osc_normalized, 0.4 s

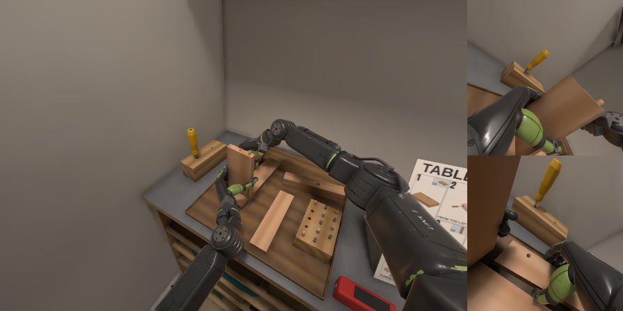R 660 -193 27, 1 10 -100, 72 69 8, 64, tips 16 8 124, 21 87 125, 4 87 125, -13 88 122, -28 85 109. L 541 -143 99, 63 -78 1, -78 -63 0, 86, tips 15 6 124, 21 -103 125, 4 -88 127, -13 -93 123, -29 -96 107. Base. Head -13 38. Camera 107 -21 522, 77 -17 -61, -22 -98 0

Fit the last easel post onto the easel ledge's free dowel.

[0.008, 0.020, -0.042, -0.046, 0.051, 0.011, -0.03, -0.002, 0.094, 0.004, -0.003, -0.032, 0.001, 0.000, -0.026, -0.003, 0.000, -0.006, 0.000, -0.001, 0.029, 0.000, 0.000, 0.000, 0.000, 0.000, 0.000, 0.000, -0.48, 0.000, 0.000, 0.000, 0.000, 0.000, 0.000, 0.000, 0.000, 0.000, 0.000, 0.000, 0.000, 0.000, 0.000, 0.000, 0.000, 0.000, 0.000, 0.000, 0.000]
